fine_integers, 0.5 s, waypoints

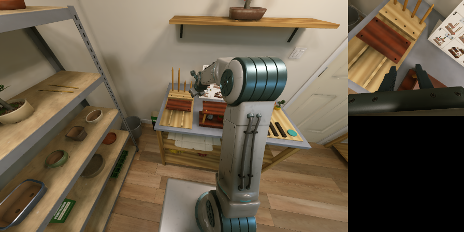R 680 115 242, 56 9 -82, 57 -76 30, 40. Base. Camera 3 162 721, 68 10 -73, 15 -99 0
67951,11525,24224,27030,10338,8816,3990,0,0,0

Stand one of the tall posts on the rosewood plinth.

74313,20471,30645,31210,4473,4123,3989,162,0,6
